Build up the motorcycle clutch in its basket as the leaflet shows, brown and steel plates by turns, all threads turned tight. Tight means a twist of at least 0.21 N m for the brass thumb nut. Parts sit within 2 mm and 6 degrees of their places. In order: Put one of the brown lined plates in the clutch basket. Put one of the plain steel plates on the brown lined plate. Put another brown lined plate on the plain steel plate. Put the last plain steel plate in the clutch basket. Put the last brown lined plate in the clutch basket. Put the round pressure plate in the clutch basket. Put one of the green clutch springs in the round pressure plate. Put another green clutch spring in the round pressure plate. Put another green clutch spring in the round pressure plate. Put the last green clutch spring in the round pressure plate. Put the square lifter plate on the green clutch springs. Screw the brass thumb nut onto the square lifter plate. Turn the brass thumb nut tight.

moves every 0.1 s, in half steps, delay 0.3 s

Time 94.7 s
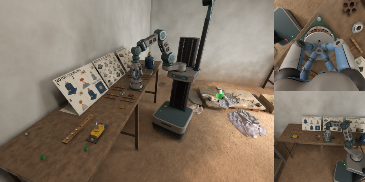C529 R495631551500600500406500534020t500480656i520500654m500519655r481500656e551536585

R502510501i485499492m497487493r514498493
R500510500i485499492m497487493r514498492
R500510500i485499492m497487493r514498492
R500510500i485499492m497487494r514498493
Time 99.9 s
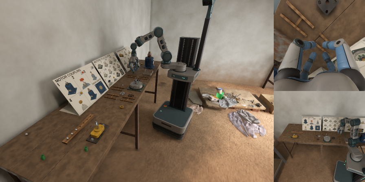C529 R487632624500600500406500534034t500474657i526500658m500526658r474500658e550532623

R493512571
R494510559
R498508540
R498508523
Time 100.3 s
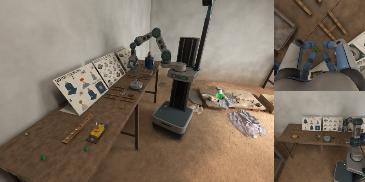C529 R486635644500600500406500534034t500474657i526500658m500526658r474500658e547535634

R498506510
hold
R500500500500498500500
hold
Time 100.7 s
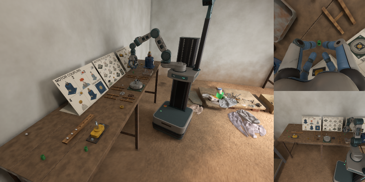C529 R485636652500600500406500534034t500474657i526500658m500526658r474500658e546536637

hold
R501510498
R501522498
R501536498
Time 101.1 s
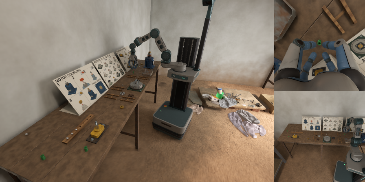C529 R485637652500600500406500533034t500474657i526500658m500526658r474500658e546536637

R501544498
R501542498
R500532500
R500522500
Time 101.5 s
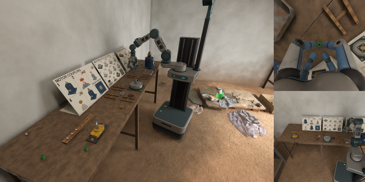C529 R485642651500600500406500533034t500474657i526500658m500526658r474500658e543538637

R500514500
R500506500
hold
Rt500506500i494500500m500494500r506500500
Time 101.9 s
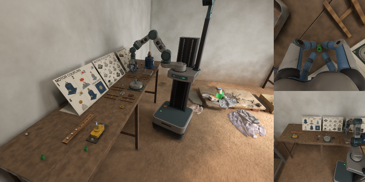C529 R485648651500600500406500533034t500474657i526500658m500526658r474500658e541540638

Rt500512500i488500500m500488500r512500500
Rt500512500i487500500m500488500r512500500
Rt500502499i496500498m500496498r504500498
Rt500505497i492500496m500492496r508500496
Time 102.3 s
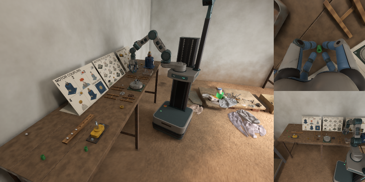C529 R485649651500600500406500533028t500477658i524500658m500524658r476500658e541540638

Rt500507496i489500494m500488494r512500494
Rt500508497i488500495m500488495r512500495
Ri489500495
hold
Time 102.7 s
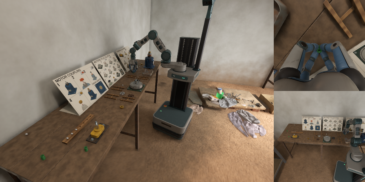C529 R485649651500600500406500533011t500485656i515500656m500515656r485500656e541540638

hold
R500490500m500489494
R500478500
R500460496
R501450487
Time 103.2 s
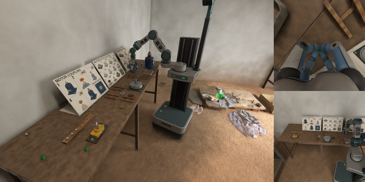C529 R485649651500600500406500533010t500485656i514500657m500514657r485500657e541540638

R502450466
R503458443
R504466417
R504474401
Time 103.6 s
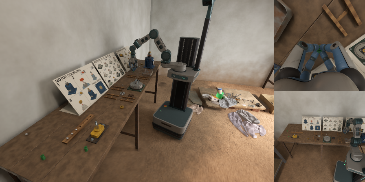C529 R485640650500600500406500533010t500485657i514500657m500514657r485500657e545536635

R503480394
R504484392
R504484392
R506484393
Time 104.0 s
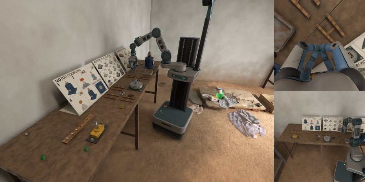C529 R486633632500600500406500533010t500485657i514500657m500514657r485500657e549533624

R506484393e507496455
R504484392e504498456
R504484392e501502452
R504484392
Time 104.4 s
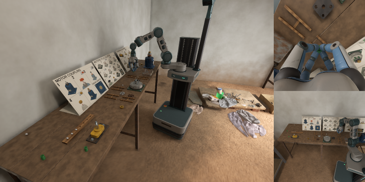C529 R487630609500600500406500533010t500485657i514500657m500514657r485500657e551532613

R504484391
R504484392
R504486392500498500500
R503486394
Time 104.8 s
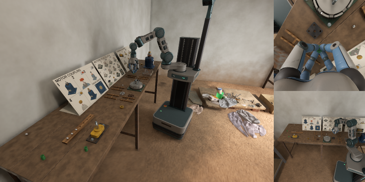C529 R488627586500600500406500533010t500485657i514500657m500514657r485500657e551532603

R503486403
R503490414
R502494431
R502500446
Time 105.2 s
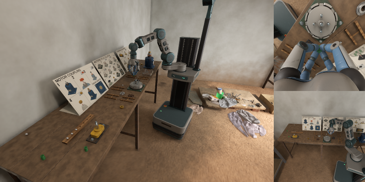C529 R489623563500600500405500533010t500485657i514500657m500514657r485500657e550535591

R501512468
R500524485
R500526496
R500520500
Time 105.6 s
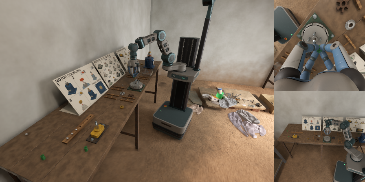C529 R489623549500600500405500533010t500485657i514500657m500514657r485500657e549537584

hold
hold
R500500500
hold
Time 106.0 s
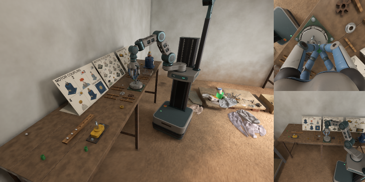C529 R489628548500600500405500533010t500485657i514500657m500514657r485500657e548538583

hold
R500502500
R500506500
R499508502
R499508502
R500508500
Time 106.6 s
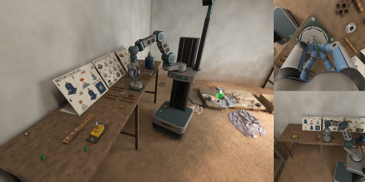C529 R489628548500600500405500533010t500485657i514500657m500514657r485500657e548538583

R500510500
R500510500
R500512500
R500512500
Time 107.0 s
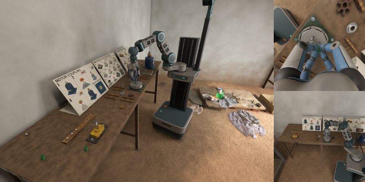C529 R489630548500600500405500533010t500485657i514500657m500514657r485500657e547539583

R500512500
R500510500
R500510500
R500512500
